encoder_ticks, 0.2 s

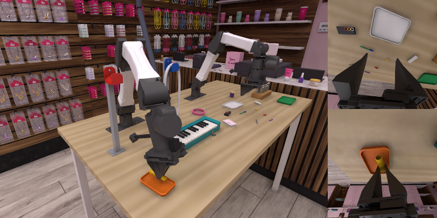R joints -22 27 92 43 82 -31, 451 -456 848, 33 1 -94, -18 98 -5, 15. L joints 1 24 79 77 91 1, 396 297 925, 0 2 -100, 0 100 2, 75. Camera 770 -773 1252, -64 67 -39, 72 69 0
1799,2355,3097,2541,2984,1692,15,2058,2320,2947,2923,3083,2057,75

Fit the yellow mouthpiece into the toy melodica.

1826,2318,3101,2559,3053,1809,5,2058,2320,2947,2923,3083,2057,75
